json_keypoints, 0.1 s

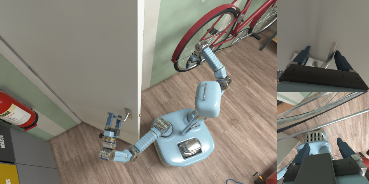R 424 -202 839, 0 0 -100, 0 -100 0, 94. L 108 548 1001, 85 -47 25, -1 46 89, 81. Camera -255 523 1891, 47 -16 -87, -31 -95 0
{"right": {"points": [424.1, -202.0, 959.5, 423.9, -145.1, 839.4, 423.9, -259.1, 839.6]}, "left": {"points": [5.9, 604.3, 971.6, 107.5, 571.5, 1045.8, 108.1, 525.2, 956.5]}}

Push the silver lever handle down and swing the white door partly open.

{"right": {"points": [424.2, -201.9, 959.2, 424.1, -144.9, 839.2, 424.1, -258.9, 839.2]}, "left": {"points": [7.2, 605.7, 972.2, 107.4, 574.4, 1053.5, 109.9, 524.2, 951.2]}}
